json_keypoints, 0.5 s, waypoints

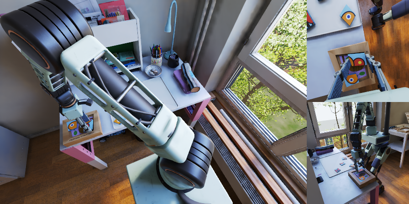R 410 320 74, -9 -1 -100, -100 -4 9, 57. Base. Head -22 55. Camera -13 108 728, 53 -21 -82, -37 -93 0
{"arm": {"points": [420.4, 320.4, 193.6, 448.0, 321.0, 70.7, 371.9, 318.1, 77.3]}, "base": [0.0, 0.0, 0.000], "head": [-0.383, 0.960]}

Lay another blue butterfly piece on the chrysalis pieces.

{"arm": {"points": [422.1, 321.0, 181.9, 447.1, 321.1, 58.9, 373.5, 318.3, 66.2]}, "base": [0.2, -0.2, 0.000]}
